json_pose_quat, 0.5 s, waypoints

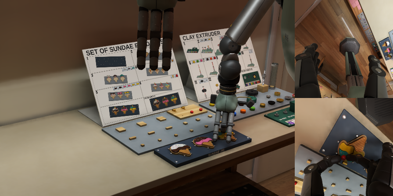R 198 -511 29, -1 1 -100, 20 98 1, 10, tips 0 -15 129, 23 96 134, 0 12 130, -23 95 135. L 449 185 507, 0 0 -100, 0 -100 0, 126, tips 0 76 145, 23 -74 147, 0 -74 147, -23 -74 147. Base. Camera 434 1120 765, 3 -93 -36, -100 -4 4
{"right": {"position": [0.198, -0.511, 0.029], "rotation": [0.004, -0.098, -0.995, -0.004], "gripper": 0.010, "thumb": [0.000, -0.015, 0.129], "index": [0.023, 0.096, 0.134], "middle": [0.000, 0.012, 0.130], "ring": [-0.023, 0.095, 0.135]}, "left": {"position": [0.449, 0.185, 0.507], "rotation": [0.001, -1.000, -0.001, 0.001], "gripper": 0.126, "thumb": [0.000, 0.076, 0.145], "index": [0.023, -0.074, 0.147], "middle": [0.000, -0.074, 0.147], "ring": [-0.023, -0.074, 0.147]}, "base": [0.000, 0.000, 0.000]}

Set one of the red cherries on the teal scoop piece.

{"right": {"position": [0.197, -0.511, 0.037], "gripper": 0.008, "thumb": [0.000, -0.014, 0.128], "middle": [0.000, 0.011, 0.131], "ring": [-0.023, 0.100, 0.131]}, "left": {"rotation": [0.000, -1.000, -0.001, 0.001]}}
